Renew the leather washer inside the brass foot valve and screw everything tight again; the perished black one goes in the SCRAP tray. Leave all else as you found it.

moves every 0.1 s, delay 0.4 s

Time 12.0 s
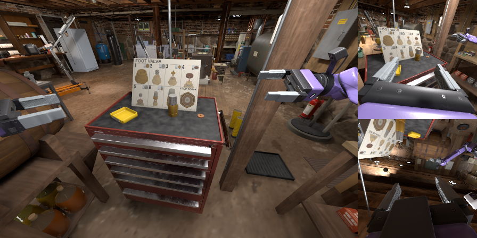C535 R568531344402507519484535408094e621543251 L414539324570507571570506429094e368595227

hold
R500498500 L500498500
R500494500e500494500 L500494500e500494500
R500487500e500487500 L500487500e500487500
R500480500e500479500 L500480500e500480499
R500473499e500474500 L500473500e500474500
R500467499e499470501 L500467500e499469502
R500465500e499469501 L500465500e499468502
R500465500e499469501 L500466500e499468502
R500469500e500470500 L500470500e500470500
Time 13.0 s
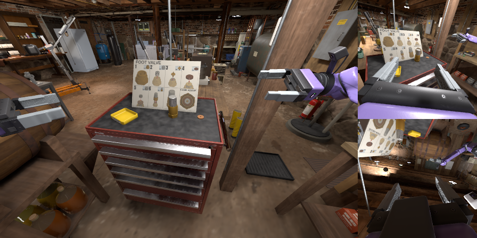C535 R568531344402507519484535408094e621541251 L414538325570507571570506429094e368594227

R500469500e500470500 L500469500e500470500
R500470500e500470500 L500469500e500470500
R500471500e500470500 L500471499e500471499
R500472500e500471500 L500471500e500471499
R500472500e500471500 L500472500e500472499
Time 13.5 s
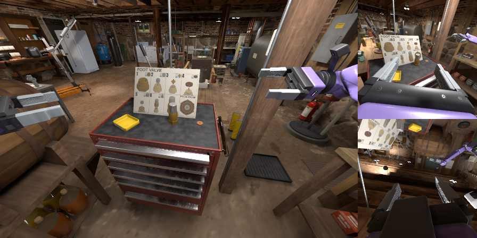C535 R568529344402507519484535408094e621542252 L414537325571507571570506429094e368594228

R500471500e500471500 L500471500e500471500
R500470500e500471500 L500471500e500471500
R500470500e500471500 L500471500e500471500
R500471500e500471500 L500471500e500472500
R500472500e500471500 L500471500e500472500
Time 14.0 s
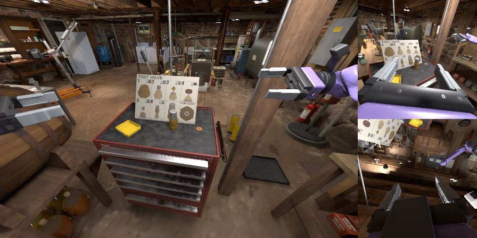C535 R568529344402507519484535408094e621541252 L414537325570507571570506429094e368593228

R500473500e500471499 L500472500e500472499
R500475500e501473499 L500475500e501474498
R500481499e502477499 L500481500e501478497
R500488499e502485499
L500495500
